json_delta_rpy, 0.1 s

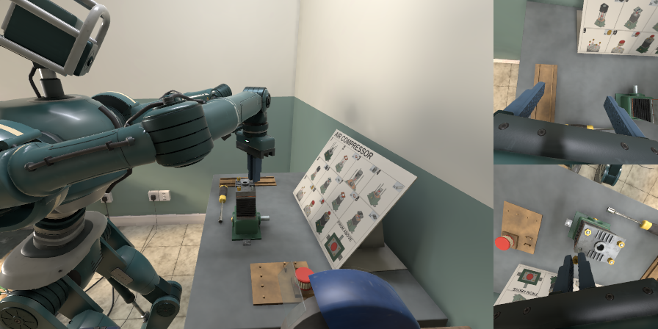R 483 29 203, -1 0 -100, -54 84 1, 9. L 490 309 212, 49 -9 -87, -18 -98 0, 98. Base. Camera 432 -598 497, 4 92 -38, 100 -5 -1

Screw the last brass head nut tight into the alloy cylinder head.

{"right": {"position": {"x": 0.1, "y": 1.6, "z": -4.4}, "rotation": {"roll": 0.0, "pitch": -0.2, "yaw": 1.1}, "grip": 0.06}}
